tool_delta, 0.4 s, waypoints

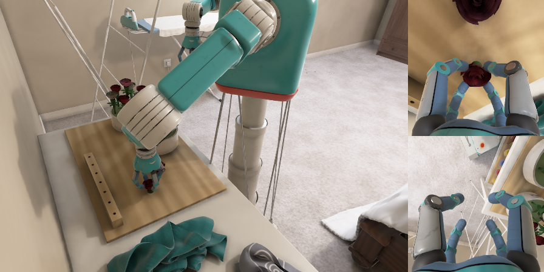R -38 455 1183, 0 100 0, -99 0 -11, 54, tips 0 -33 123, 34 0 123, 0 34 123, -33 0 123. L -157 672 670, 0 100 0, 81 0 58, 37, tips 0 25 122, 25 0 122, 0 -26 122, -26 0 122. Base. Camera 723, 2 58 82, 100 -4 0

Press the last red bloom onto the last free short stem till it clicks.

R500500500501499499499t500501499i500500500m500500500r500500500 L500501486500500500485t500478489i468500481m500532481r531500482 B500500501
